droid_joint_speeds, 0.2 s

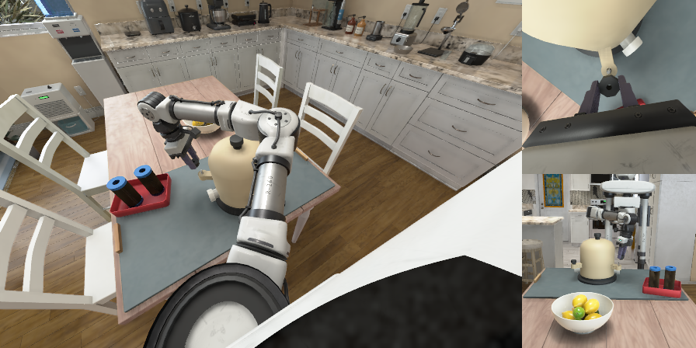R joints 44 101 -92 92 98 -99 -14, 766 -21 187, -9 -18 -98, -88 48 0, 33. Torso joints 623. Base. Head -27 49. Camera 240 -35 652, 58 -30 -75, -45 -89 0

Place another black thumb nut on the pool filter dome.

[0.00, -0.04, -0.03, 0.00, -0.04, 0.02, 0.00, 0.74, 0.000, 0.000, 0.000, 0.00, 0.00, 0.00]
